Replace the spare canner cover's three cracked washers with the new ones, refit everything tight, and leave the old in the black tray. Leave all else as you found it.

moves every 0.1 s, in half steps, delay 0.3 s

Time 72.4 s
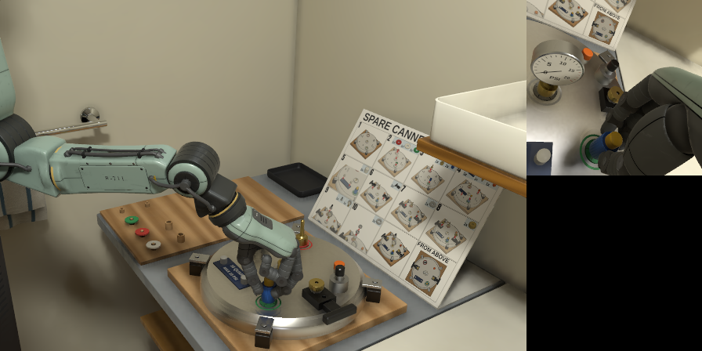C523 R506646469501600499600500508014t519539648i531575650m508569649r487551568e391588483

R500500504501434503500
R500500504501428503500
R499500506501422503500t505522492m499492496
R497500505501418503500
R497500505501414503500
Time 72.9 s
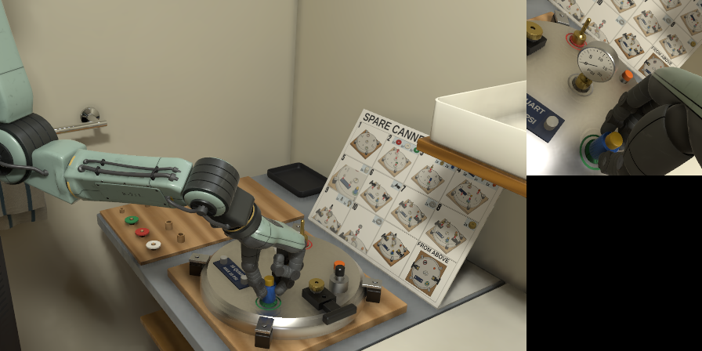C523 R506646469501600499579500562014t518539648i531575650m508569649r487551568e402586477

R497500505501412503500
R497500505501412503500i497485494m500493497
R495500504500416504500
R495500504498424504500
R496498503499436502500
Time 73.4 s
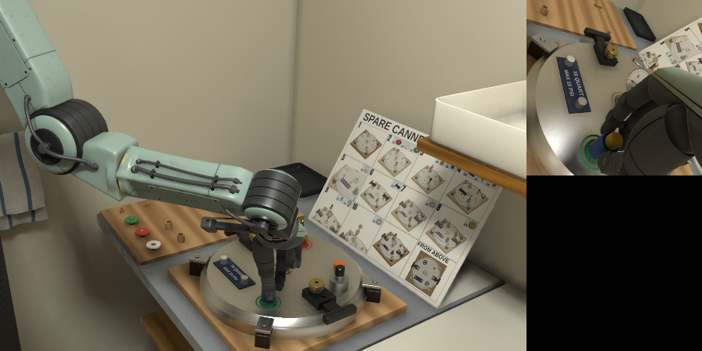C523 R507646470502600500511500599014t519539648i531575650m507568649r487551568e425577468

R495498502499456502500
R495498502499472502500
R496498500499486502500i498486495m500495498
hold
R496500500
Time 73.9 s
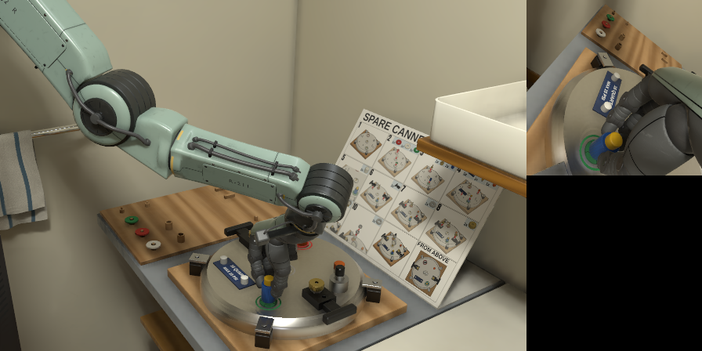C523 R507646471501600500454500589014t519538648i530574650m507567648r487551568e445565467

hold
Rt503518494i498489496m500496498
R497500501t501506498i499496499m500499499
R499500502500502500500t500499500i500501500m500501500
R499500502500506500500
R500500500500512500500i500501500m500501500
R500500500500522500500t500500499i500501500m500501500
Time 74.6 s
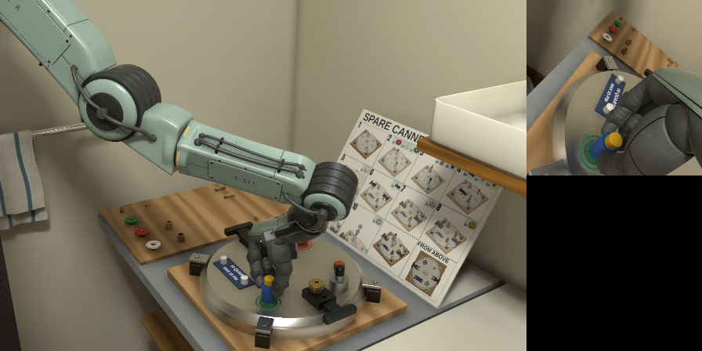C523 R507646471500600500450500587016t519537648i530575650m507568649r487551568e447563467

R498500499500534500500t500498500i500503500m500503500
R499500497500552500500t501495500i500506500m500508500r500499503
R497500496500566500500t501494501i500504500m500510501r500498507
R497500496500578500500t501496501r500497508
R498500499500584500500t500500501m501504500r500499507
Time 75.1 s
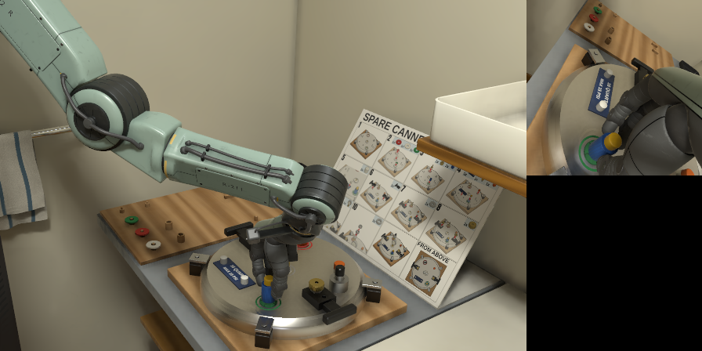C523 R507646471500600500471500596022t519534648i530578650m507571649r487551568e443566467

R498500499499588497500t500502500m501502500r500500505
R498500499499588497500r500500503
R496502498501582498500
R497502496501578498500r500500501
R499500497498572499500
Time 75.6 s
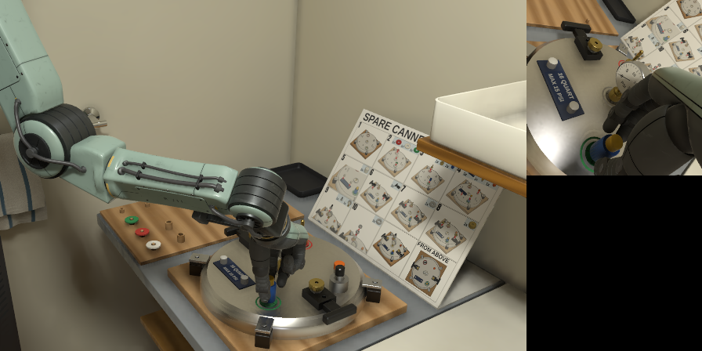C523 R507645470500600500538500593031t520530649i530581650m508581649r487549578e420580470

R498500499498566499500
R497500501498562499500
R498500499498558499500
R500500500498554499500
R500500500498554499500
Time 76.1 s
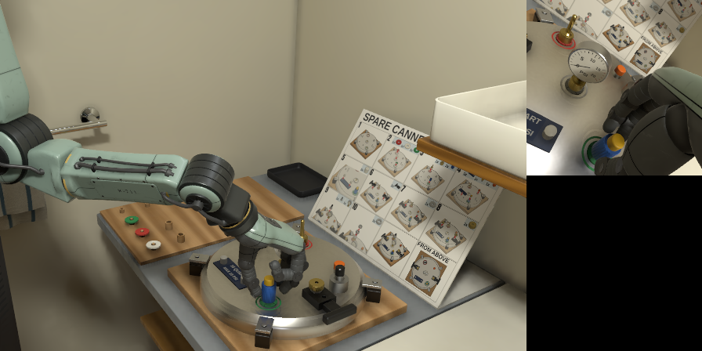C523 R506646470499600501592500539031t520531649i530581650m508581649r487549580e400587479

R497502501498552499500
R499500502498552499500
R499500502500552500500
R500500500500552500500
R500500500498552499500
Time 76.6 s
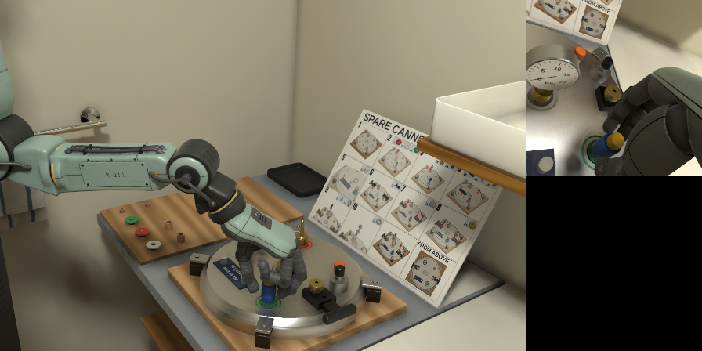C523 R505646470500600500600500493031t520531649i530581650m508581649r487549580e391588483

R499500502498552499500
R499500502500552500500
R499500502500556500500
R499500502500562500500
R501500503501566503500
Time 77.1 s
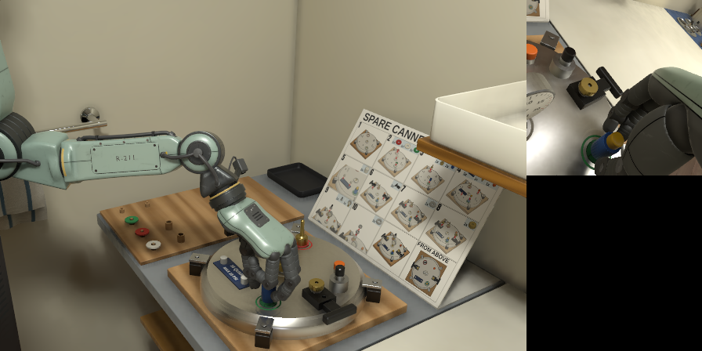C523 R505646470500600500581499442031t520531649i530581650m508581649r487549580e391588484

R501500503501572503500
R501500503499578502500
R501500503499584502500
R500500504502584501500
R501500503502574501500
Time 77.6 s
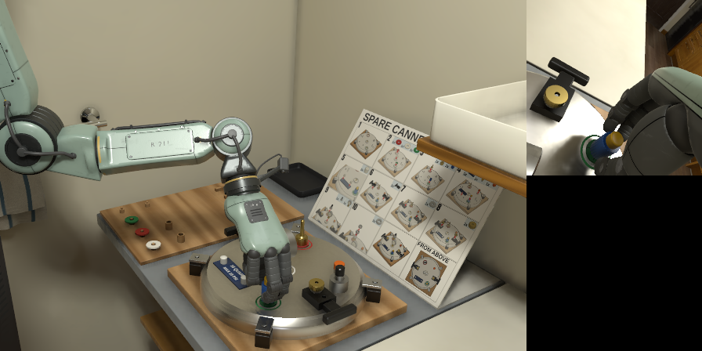C523 R505646470501600500531500405031t520531649i530581650m508581649r487549580e403586487

R500500500501562503500
R500500500501546503500
R500500500501528503500
R499500502502514501500
hold
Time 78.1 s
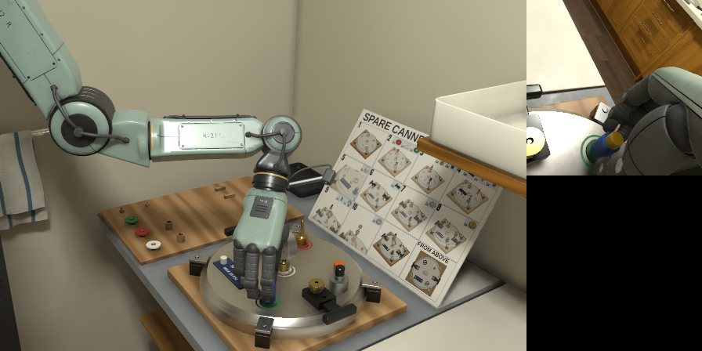C523 R505646471501600499464499407031t520531649i530581650m508581649r487549580e425579491

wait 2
Rt500502500i500499500m500499500
R500500500500498500500t500505500i500495500m500496500
Rt500505500
Rt500505500i500495500m500496500
R500500500500498500500t500504500i500498500m500496500
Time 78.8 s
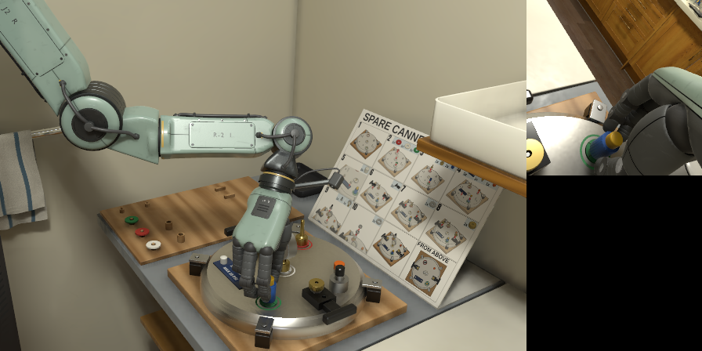C523 R505646471500600500456500410030t520532649i530581650m508581649r487549580e430576491

R500500500500496500500t500499500i500501500m500496500
R500500500500494500500i500501500m500495501
R500500500500490500500m500495501
R500500500500480500500m500495500
R500498500500468500500t500505499i500497499m500498498
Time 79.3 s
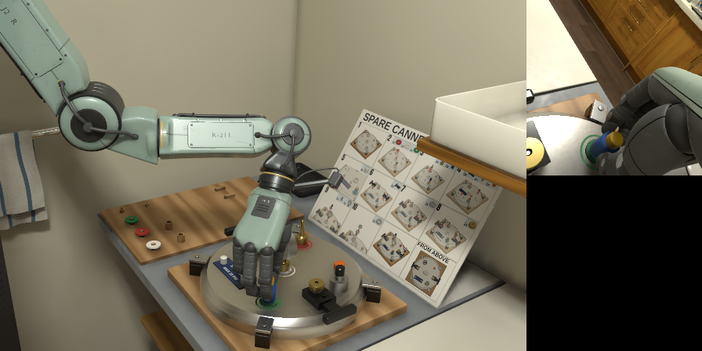C523 R505646471500600500458500409020t520536649i531577650m508574650r487549580e429576491

R498500499500450500500t501512497i499494498m499495497r500500497
R501500498500436500500t501519495i499490498m499492496r500500496
R501498498500426500500t501518494i499490497m499492496
R501498498501422498500t502521493i498488497m500491496r500500497
R501498498499422497500t502523492i498487496m500490495r500500497
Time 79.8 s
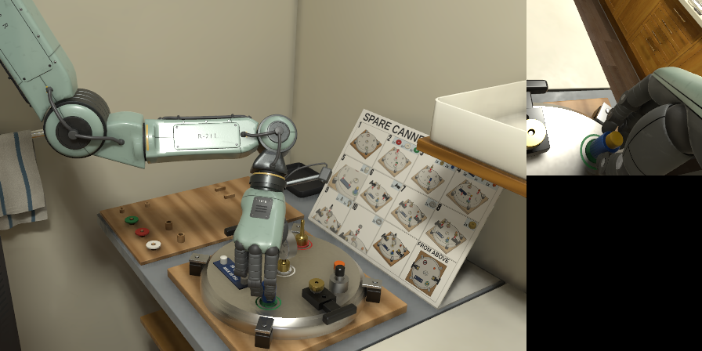C523 R505646471499600500483500402017t520537648i531577650m508570650r487549579e421580490

R501498498499424497500r500500497
R503498499501430498500r500501497
R503498499501436498500r500501497
R503498499501440498500
R504498502500444500500r500501497
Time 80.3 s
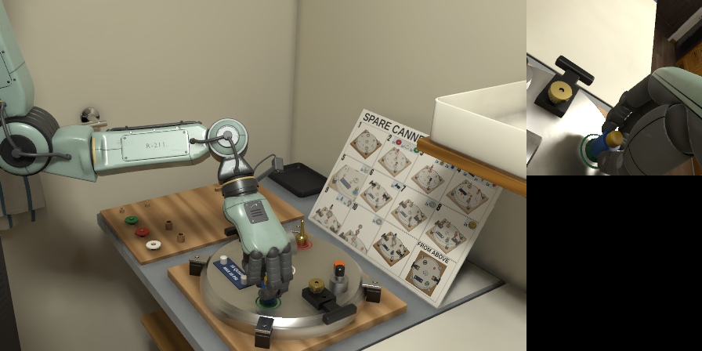C523 R505646470499600500552500415014t519539648i531577650m508569649r487549573e400587486

R504498502500446500500
R504498502501448498500
R504498502501450498500r500501499
R503498504500450500500
R503498504500448500500
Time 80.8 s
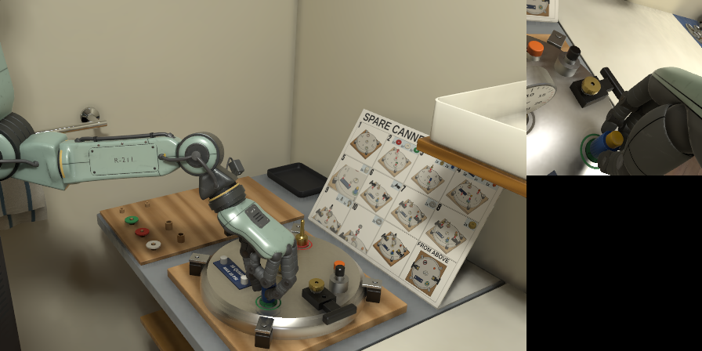C523 R505646469499600500590500456014t519539648i531576650m508569649r487550569e390588484

R503498504502448501500
R503498504502446501500
R503498504502444501500
R502498505502444501500
R502498505502440501500
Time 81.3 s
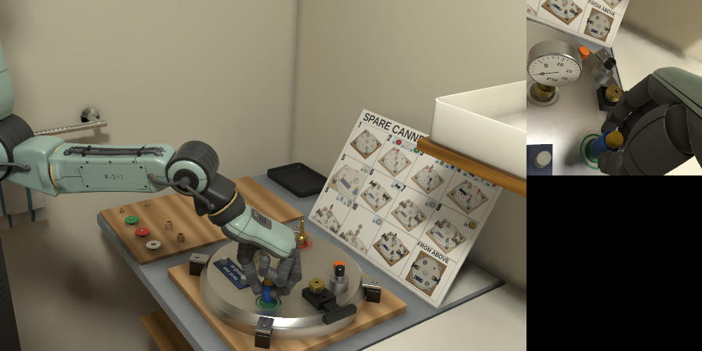C523 R505646469500600499600500503014t519539648i531576650m508569649r487551568e391588483

R502500505501434503500
R502500505501428503500
R501498507501422503500t504523492i498487496m499492497
R499498506501418503500
R499500506501414503500
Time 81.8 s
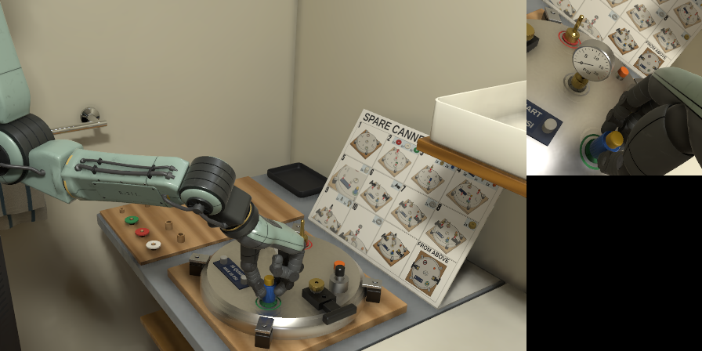C523 R506646469501600499583500556014t519539648i531576650m508568649r487551568e402586477

R499500506501412503500
R496498507500410504500
R496496507500414504500
R496496507500424504500
R495496504500436504500
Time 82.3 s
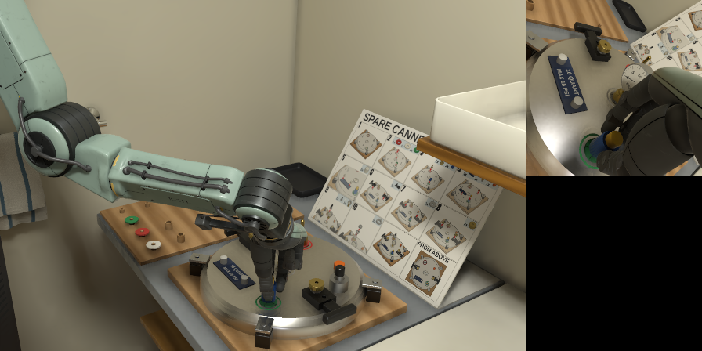C523 R507646469502600499520500598013t520539648i531576650m507566649r487551568e425577468

R494494503500454504500
R495496502500470504500t501522492i497485495m501495497
hold
R497498501499496502500
hold
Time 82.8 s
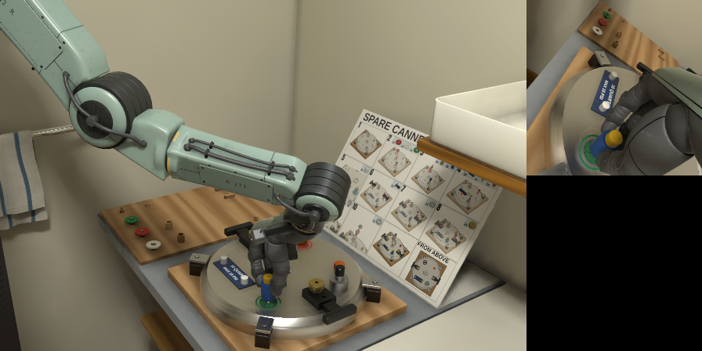C523 R507645470501600500456500590013t520539648i531577650m507566649r487551568e444565467

hold
R496496500t501520493i498487496m500496499
R496492500t501517494i498488496m500498499
R495486502502508501500t500515495i498489496m500499499
R493482501500518500500t500514496i498490497m500499500
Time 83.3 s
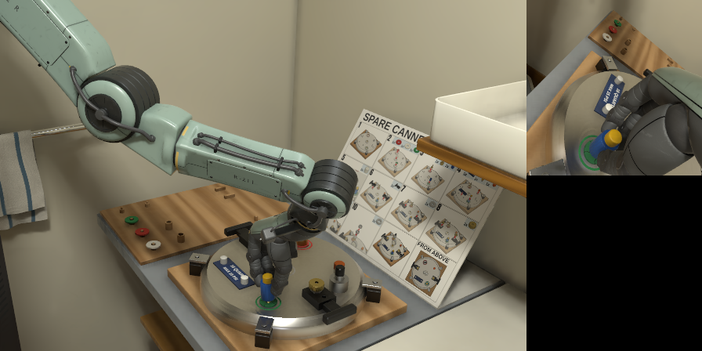C523 R507645471501600500450500587013t520540648i531577650m508566648r487551568e447563467

R490480502500534500500t500509497i498491497m500500501
R487484502500546500500t500506498i498492497
R482490504500558500500t501508498i498491497m500499499
R479496505502568501500t501509498
R479500505502572501500t501511497i498490497m500499499
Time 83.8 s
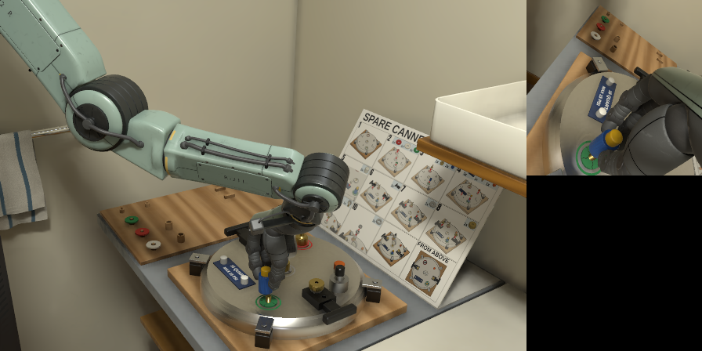C523 R506641471501600500463500593014t519540648i531578650m508568650r487551568e440568468

R478500504500572500500
R477500506500570500500
R477500506500572500500m500499500
R477504506500572500500
R477508506498570499500
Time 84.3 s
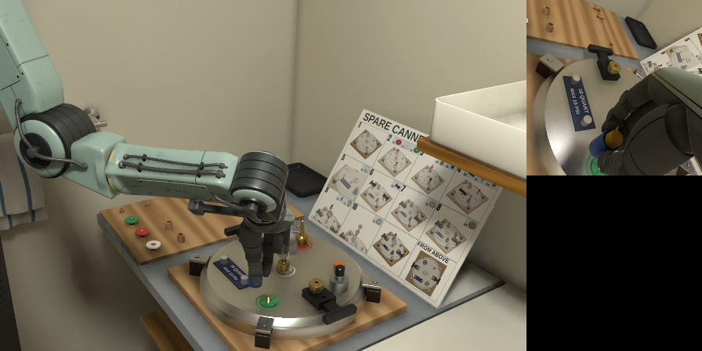C523 R501640472500600500525500597014t519539648i531577650m508568649r487551568e418581471

R478516507498566499500
R480524508501562498500
R484530505501548498500
R489530503498534499500
R495522502498520499500
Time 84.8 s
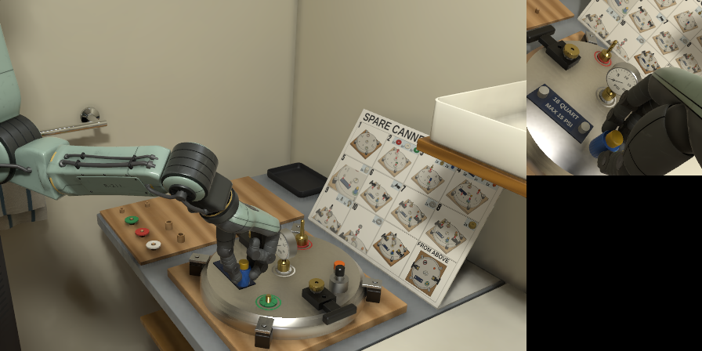C523 R494641473499600500580500560014t519539648i531577650m508568649r487551568e393588481

R497512501500508500500
R500506500t501509498i498491498
Rt500507498i499492498m501500500
R499502502498500499500t501508498
Rt501510498i498491498m500499500
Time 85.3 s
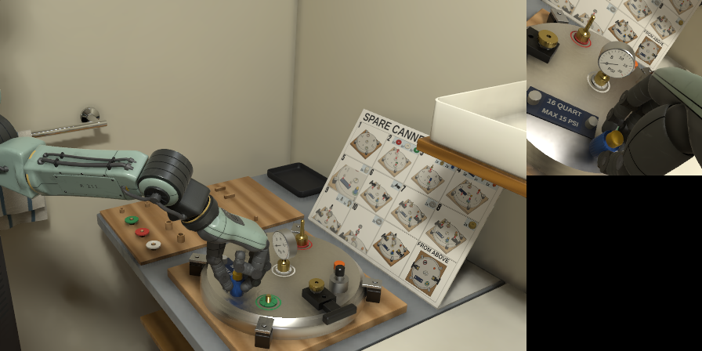C523 R492647474500600500594500535014t519539648i531577650m508568649r487551568e383589484

Rt501511497
Rt501509498i499493499
Rt500503499i500498499m500500499
R500504500499498502500t500499500i501500500m501501500
Ri500501500
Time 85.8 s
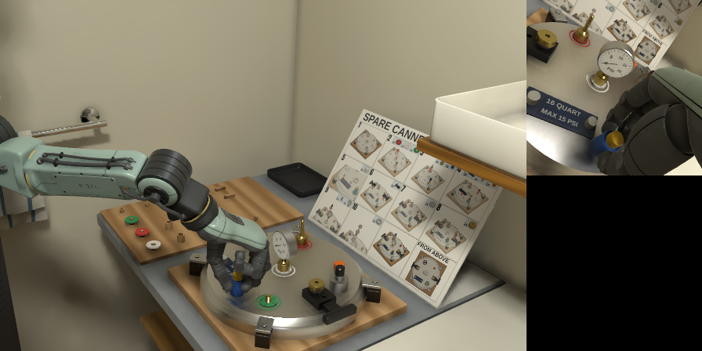C523 R492647474501600500594499534014t519539648i531577650m508568650r487551568e382589484

R499502502t500499500i500501500m500502500
R499496502500498500500t500499500m500502500
R500486500t500497500i500503500m500504500
R500472500t500493500i500507500m500509501r500499503
R504460502i499506500m500511500r500498507
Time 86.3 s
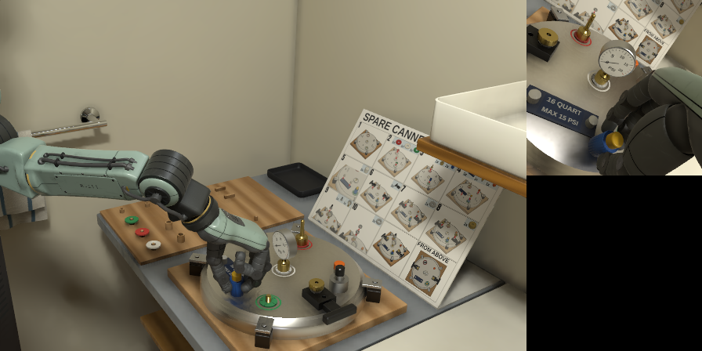C523 R492647474500600499594500535018t519537648i532579650m509569649r487551568e383589484

R512448511502496501500t500497500i499502500m500508500r500497508
R525438522502492501500i500499500r500499506
R540436539500488500500i500498500r500499505
R553440553500484500500i500498500r500500503
R565452561500482500500r500500502
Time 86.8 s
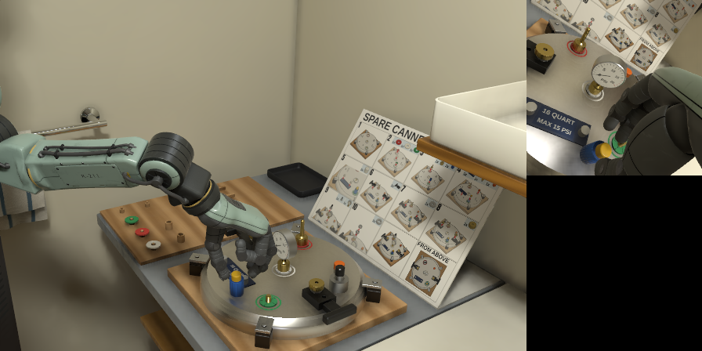C523 R493639475500600500593500537034t519530648i531585650m508581649r487549574e384589484

R567468565502482501500
R557490555502484501500
R542512540500488500500
R524532524501492498500
R511542513
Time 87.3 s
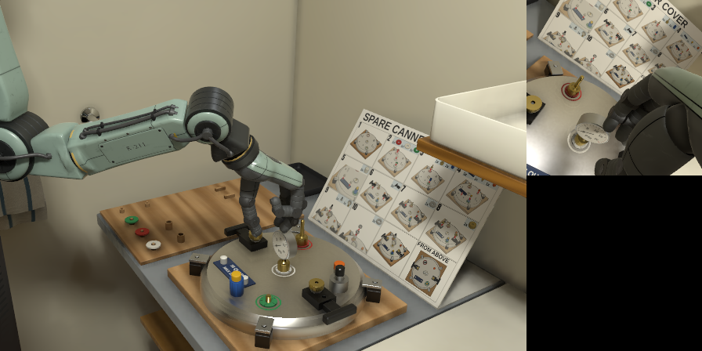C523 R507625490500600500587500550033t519530649i531582650m508582650r487548579e401587482

R503540504
R500532500
R498522499
R498510499
hold
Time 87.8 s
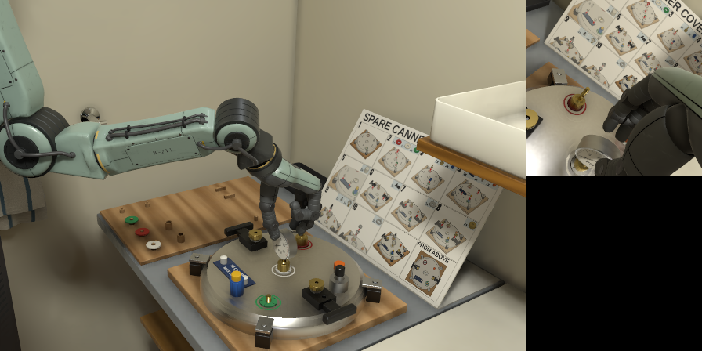C523 R514632496500600500583500555033t519530649i531582650m508582650r487549579e407585483

R500500500
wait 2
R500500500t500501500i500497500m500499500
Rt500505500i500494500m500495500
Ri500494500
R500500500500498500500t500504500i500494500m500495500
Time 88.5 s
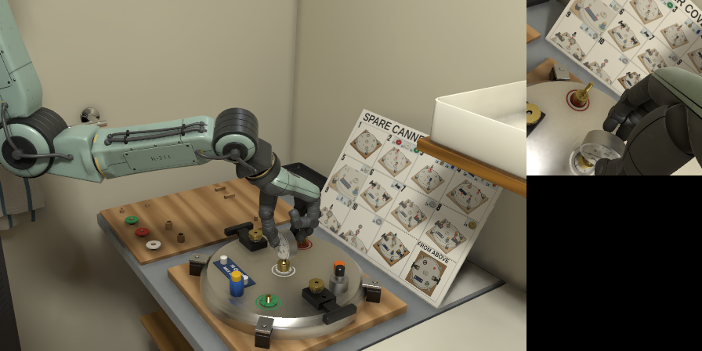C523 R514635496500600500583500555033t519530649i531582650m508582650r487549579e406586483

Rt500504500i500494500m500495500
R500500500500498500500i500494500m500495500
R500500500500494500500t500499500i500498499m500495500
R500500500500490500500m500495500
R498500499500480500500t501506499i499495499m500499499
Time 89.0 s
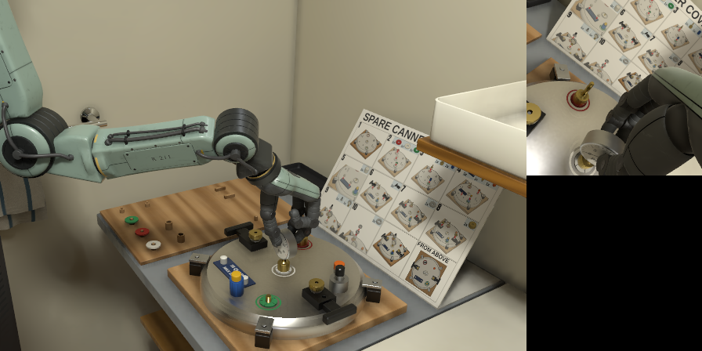C523 R514635496500600500583500556019t519536649i531574650m508575650r487549579e406586482

R498500499500466500500t501515496i499491498m499496497r500500497
R500500500499450502500t502523493i498486496m499492496r500500496
R499500502499438502500t502523492i498486495m499491496
R499500502500432500500i497486495r500500497
R500500500502432501500t503522493r500500497
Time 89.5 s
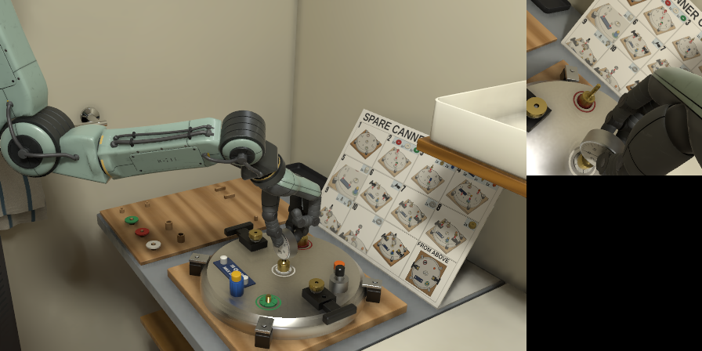C523 R514635496501600500573499569016t519537649i531573651m508571649r487549579e410584481

R500498500499432502500r500500497
R502498501499432502500r500501497
R502500501500436500500
R500498500500442500500r500501497
R501498503499456502500
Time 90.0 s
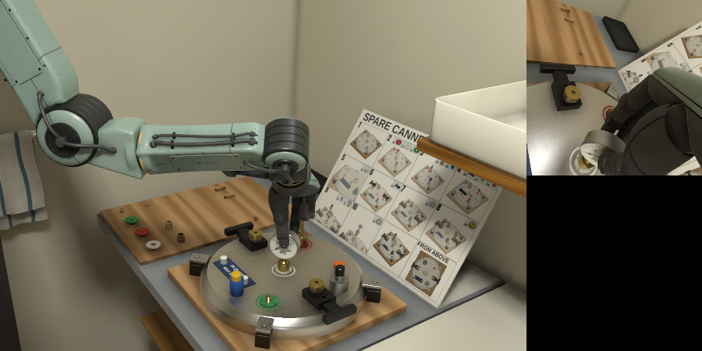C523 R514635497501600500525500597014t518538648i531572650m508571649r487549573e428577478

R501500503499472502500r500501497
R502498501500486500500
hold
hold
R499498502t502517495i498490497m500494497r500501500
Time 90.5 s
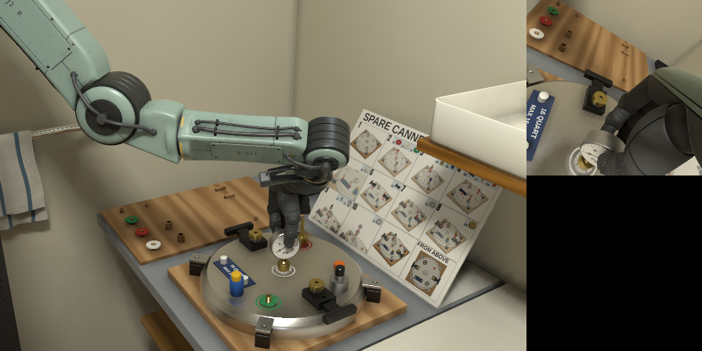C523 R514635497500600501472499596014t519538648i531572650m508571649r487550569e443568478

R499496502t501506499i500497499m500498499
R499490502498502499500t500499500i500501500m500501500r500499500
R499484502498506499500r500499500
R500478500500520500500i500501500m500501500
R501476498500534500500t500500499i500501500m500501500
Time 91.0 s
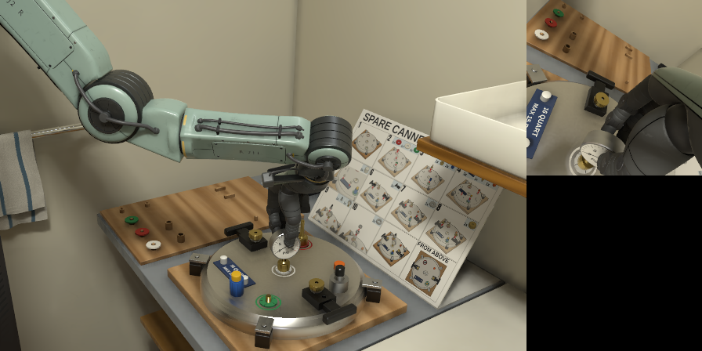C523 R514635497500600501470499595015t519537648i531572650m508571649r487551568e443568478

R499484497500554500500t500498500i500503500m500503500
R501492498500570500500t500494500i500508500m500508500r500499504
R498498499500578500500i500508499m500508500r500499506
R499500497501582498500t501497500m500506500r500498507
R499500497501580498500i500502500r500499507
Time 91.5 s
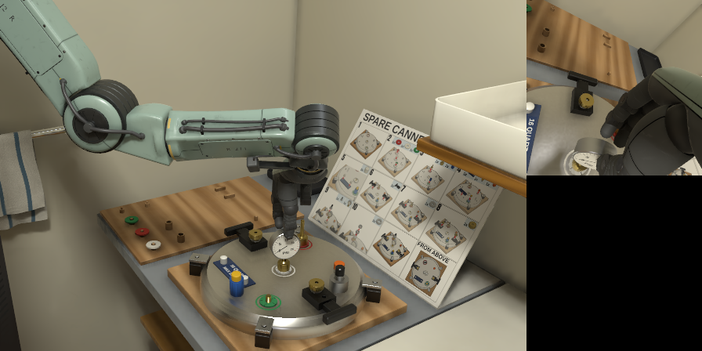C523 R514630497500600500496500600020t519535648i531574650m508573649r487550568e435573478

R499500497500578500500r500500505
R499502497500574500500r500500504
R498502499499570497500
R498502499498566499500
R498500499498562499500
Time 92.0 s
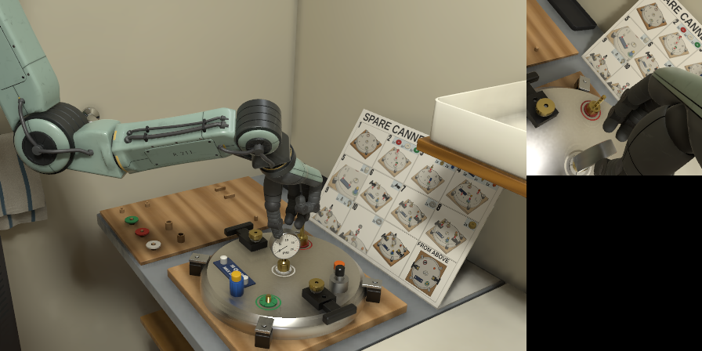C523 R514629496499600500566500576033t520530648i531582650m508582649r487548578e414583481

R500500500498560499500
R500502500498560499500
R500502500498558499500
R498500499498556499500
R497500501500558500500
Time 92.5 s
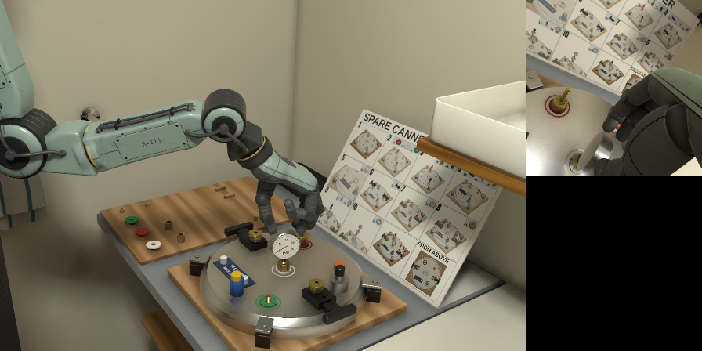C523 R514629496500600500596500528033t520530648i531582650m508582649r487548580e401587485

R499500502500560500500
R500500500500560500500
R499500502499562502500
R497502501499566502500
R499502502499572502500
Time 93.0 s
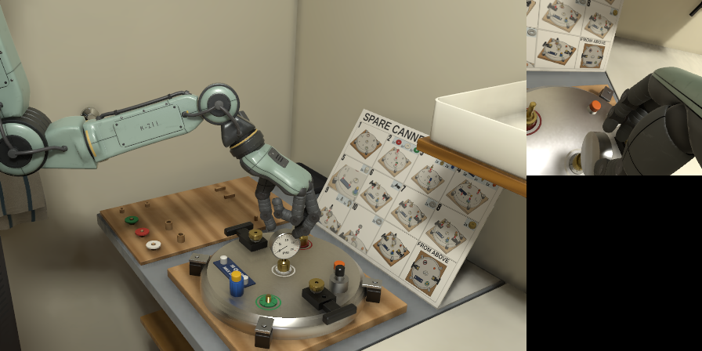C523 R513630496500600500594500467033t520530648i531582650m508582649r487548580e400587488

R499504502499576502500
R499506502499572502500
R499516502499560502500
R499524502499544502500
R499522502499528502500
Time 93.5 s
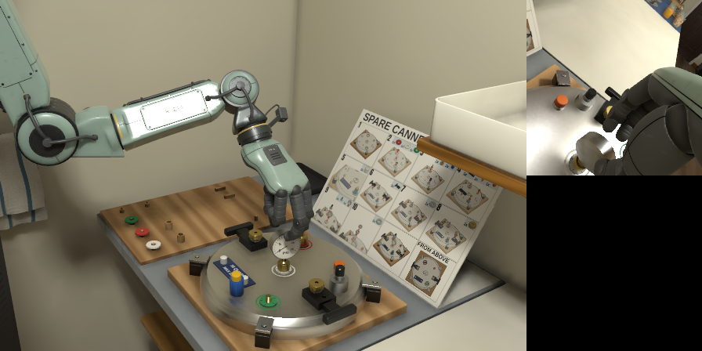C523 R513630496500600500555500416033t520530648i531582650m508582649r487548580e411584494

R499516502500514500500
R498508499502506501500
R498502499
hold
hold
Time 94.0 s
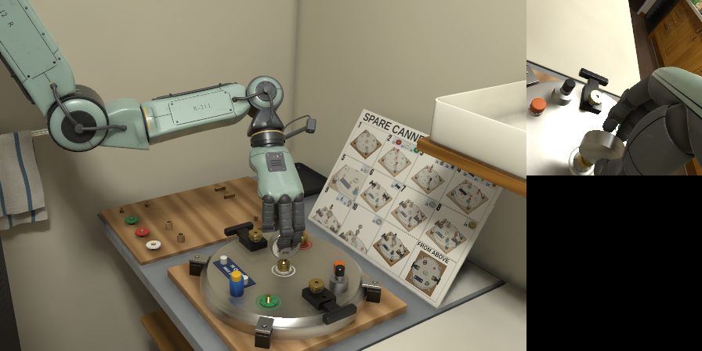C523 R513635496500600499520499402033t520530648i531582650m508582649r487548580e421580498

Rt500502500i500497500m500498500
R500500500500498500500t500505500i500495500m500496500
Ri500495500
R500500500500498500500t500504500i500495500m500496500
Rt500504500i500495500m500496500
R500500500500498500500i500495500m500496500
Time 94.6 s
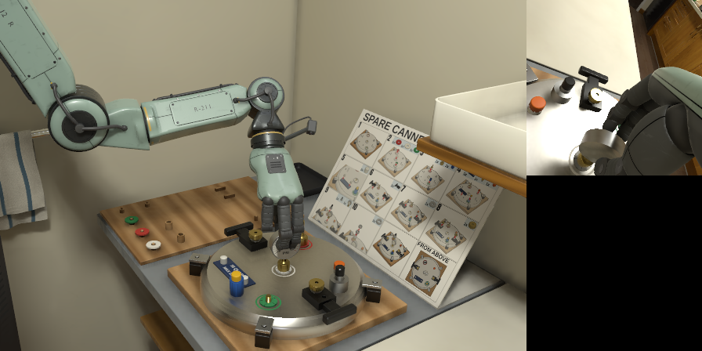C523 R513635496500600500520500402029t520532648i531579650m508580649r487548580e421580498

R500500500500494500500t500504500i500499500m500496500
R499500502500490500500t500504500m500501500
R499500502500480500500t500504499i499496499m500499500r500500499
R500500500500466500500t500509497i499492498m500496498r500500497
R501500498500450500500t501513496i498489497m500493498r500500496
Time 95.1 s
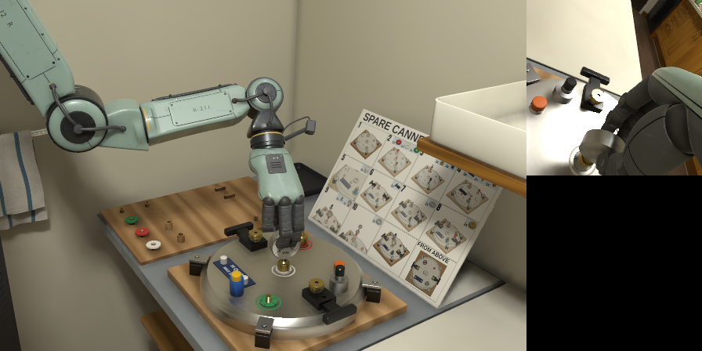C523 R513635496500600500523500403018t520537649i531574650m508574650r487548580e420580498

R501500498501438498500r500500496
R500498500501432498500t501514496i499490497m499494498r500500497
R500498500501432498500r500500497
R502500501501434498500r500500497
R502500501501436498500r500501497
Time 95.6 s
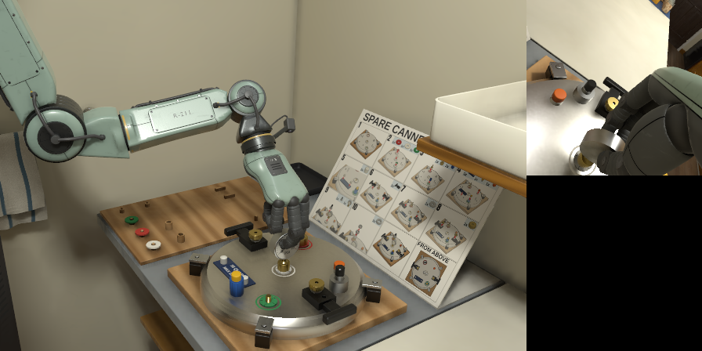C523 R513635496499600500557500418015t520539648i530573650m508573649r487548576e410584493

R500498500500438500500r500501497
R500500500500440500500
R502500501501444498500r500501497
R500498500501444498500
R500500500500444500500
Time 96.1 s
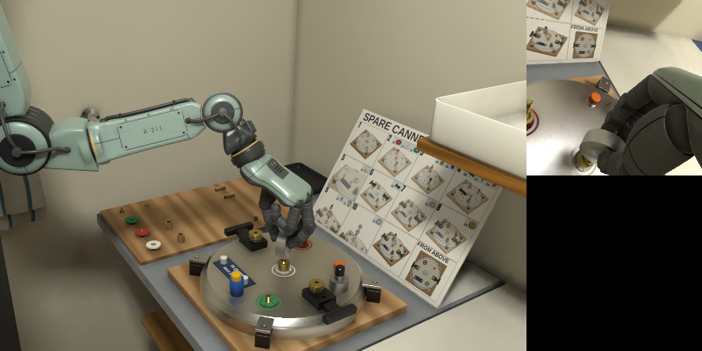C523 R513635496500600500592500462015t519539648i531573650m508573649r487549571e399587488

R502500501500444500500r500502499
R502500501502442501500
R502500501502442501500
R501500503500440500500
R501500503500436500500
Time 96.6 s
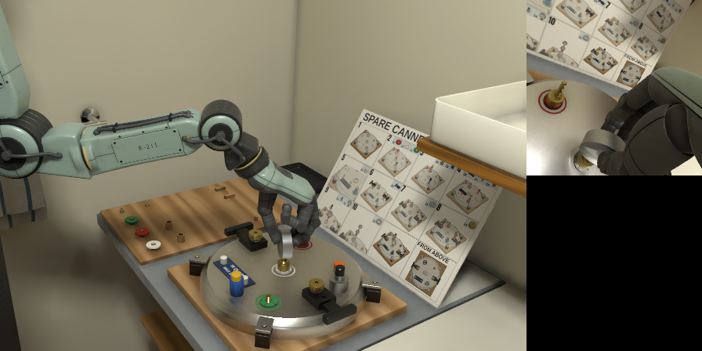C523 R514635496500600499598500521015t519539648i531572650m508573649r487551568e400587485

R501500503500434500500
R501500503500428500500
R501500503499422502500
R501500503501418503500
R501500503501414503500
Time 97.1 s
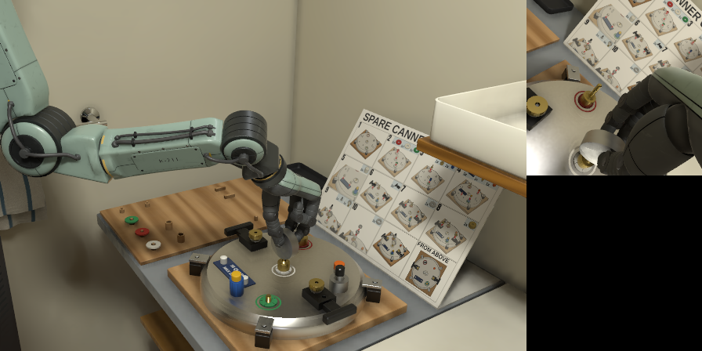C523 R514635496501600500570500572015t519538648i531572650m508573649r487552567e411584481

R499498502500420500500
R499498502500430500500
R499498502499446502500
R499498502499464502500
R499498502499480502500
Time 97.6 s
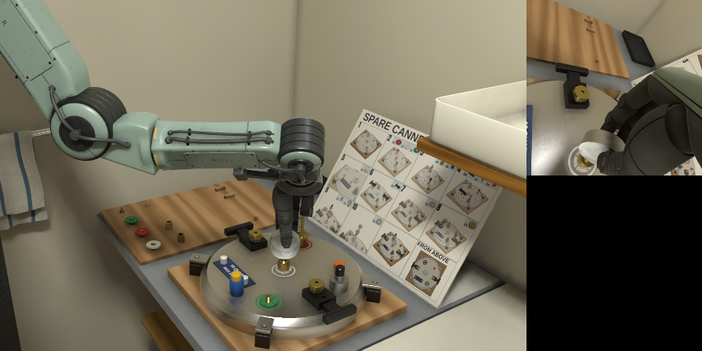C523 R514635497501600500501500600015t520538648i531572650m508573649r487552567e434574477

hold
R499500502498498499500
hold
hold
R500498500t501508498i499495499m500498499
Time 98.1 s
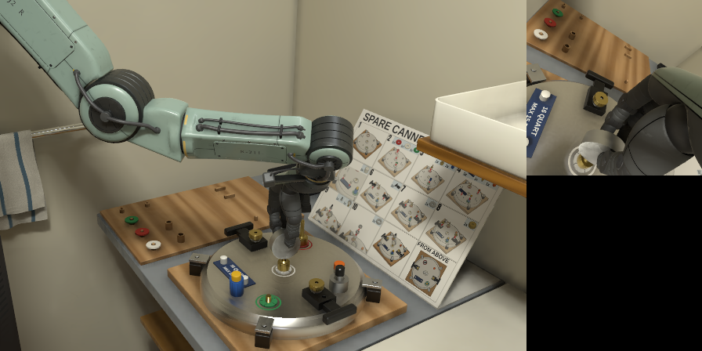C523 R514635497500600501470499595015t520538648i531572650m508573649r487552567e444567478

R502496501t501500500i500500501m500499500
R501490503500504500500t500499500i500501500m500501500
R499484502500508500500
R498480499500518500500t499500499i500501499m500501499
R499478497500532500500i500502500m500502500
R499484497500554500500t500496500i500505500m500505500r500500501
